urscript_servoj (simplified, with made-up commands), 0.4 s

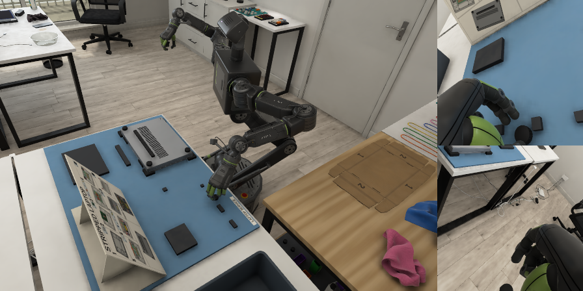R joints 99 105 -71 103 118 -88 -36, 303 -477 207, 0 0 -100, 76 64 0, 17, tips 17 24 107, 17 70 108, 7 43 74, -10 40 66, -21 39 59. L joints 76 126 -90 122 62 -49 51, 245 586 44, 0 0 -100, -75 -66 0, 28, tips 15 -25 125, 23 -68 125, 7 -68 125, -10 -40 66, -22 -39 60. Torso joints 260. Base. Camera 491 1351 954, -23 -74 -64, -97 24 7
right: servoj([1.7218, 1.8333, -1.2315, 1.7977, 2.0583, -1.5404, -0.6267])
right: rq_move(210)
right: set_thumb([0.017, 0.024, 0.107])
right: set_index([0.017, 0.070, 0.108])
right: set_middle([0.007, 0.043, 0.074])
right: set_ring([-0.010, 0.040, 0.066])
right: set_little([-0.021, 0.039, 0.059])
left: servoj([1.3231, 2.1948, -1.5677, 2.1253, 1.0837, -0.8505, 0.8934])
left: rq_move(182)
left: set_thumb([0.015, -0.025, 0.125])
left: set_index([0.023, -0.068, 0.125])
left: set_middle([0.007, -0.068, 0.125])
left: set_ring([-0.010, -0.040, 0.066])
left: set_little([-0.022, -0.039, 0.060])
set_torso([0.260])
set_base([0.000, 0.000, 0.0000])

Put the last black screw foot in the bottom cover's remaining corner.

right: rq_move(208)
right: set_index([0.018, 0.069, 0.108])
right: set_ring([-0.010, 0.040, 0.065])
left: servoj([1.3268, 2.1886, -1.6098, 2.1278, 1.0362, -0.8301, 0.9348])
left: rq_move(177)
left: set_thumb([0.015, -0.024, 0.125])
left: set_index([0.024, -0.068, 0.126])
left: set_middle([0.007, -0.069, 0.125])
left: set_little([-0.021, -0.039, 0.060])
